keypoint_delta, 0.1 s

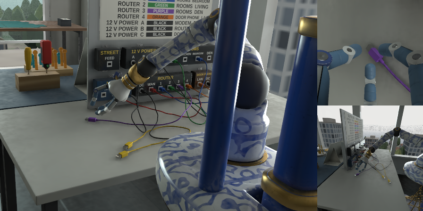R -199 462 1301, -71 70 7, 70 72 -7, 30, tips 0 -23 147, 20 11 147, -20 12 147. Base. Camera 1315, 2 32 95, 100 -7 0

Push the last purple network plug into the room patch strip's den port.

R494515490504504499498497500i500500500m500500500 B500500500
